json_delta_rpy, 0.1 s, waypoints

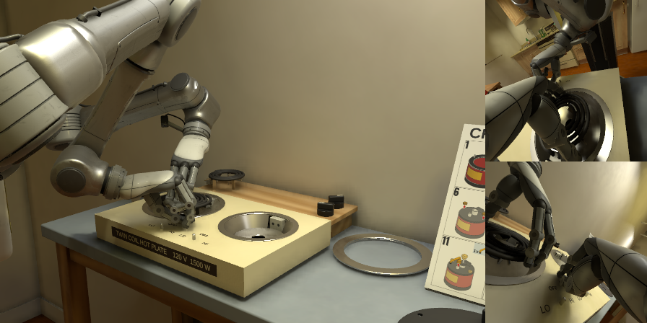R 471 -41 77, 44 -30 -85, 70 -47 53, 0, tips 18 45 131, 26 53 135, 6 42 130, -11 44 67. L 540 80 76, -15 4 -99, 73 68 -8, 104, tips 8 16 130, 25 -118 132, 7 -121 132, -11 -118 130. Base. Camera -81 -773 412, 67 70 -23, 72 -70 -2

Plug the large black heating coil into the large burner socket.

{"right": {"position": {"x": 0.8, "y": -0.4, "z": -2.4}, "rotation": {"roll": 0.2, "pitch": 0.2, "yaw": -0.1}, "thumb": {"thumb_x": -2.1, "thumb_y": -6.0, "thumb_z": 2.2}, "index": {"index_x": -1.9, "index_y": -5.1, "index_z": -1.6}, "middle": {"middle_x": 0.7, "middle_y": 6.1, "middle_z": 3.9}, "ring": {"ring_x": 0.0, "ring_y": 0.0, "ring_z": 0.1}}, "left": {"position": {"x": 1.2, "y": 0.0, "z": -0.4}, "rotation": {"roll": 0.2, "pitch": -0.8, "yaw": 0.1}, "thumb": {"thumb_x": -6.9, "thumb_y": -24.5, "thumb_z": 2.0}, "index": {"index_x": -5.5, "index_y": 21.0, "index_z": 4.3}, "middle": {"middle_x": 2.6, "middle_y": 17.3, "middle_z": 1.8}, "ring": {"ring_x": 2.1, "ring_y": 18.5, "ring_z": 3.5}}, "base": {"forward": 0.0, "left": 0.1, "turn_left": 0.0}}
